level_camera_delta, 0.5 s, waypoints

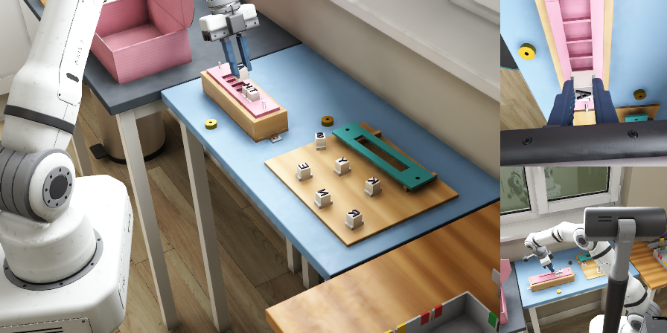R -88 768 1396, 16 94 -29, 88 0 47, 19. Camera 877, -5 59 80, 100 9 0

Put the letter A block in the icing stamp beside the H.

R500518497499500499494
